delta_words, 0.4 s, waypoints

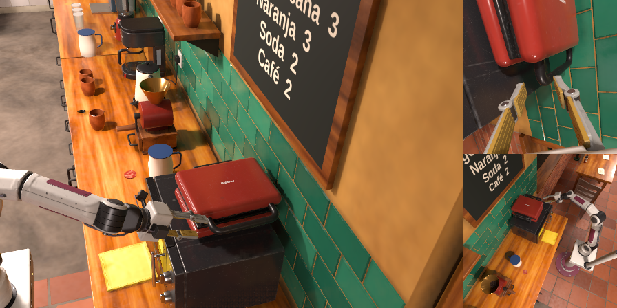R -33 1009 986, 77 49 40, 46 -87 19, 49. Camera 1395, 4 60 80, 100 -7 0

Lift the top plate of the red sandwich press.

R right 48 down 31 away 38 tipaway 0
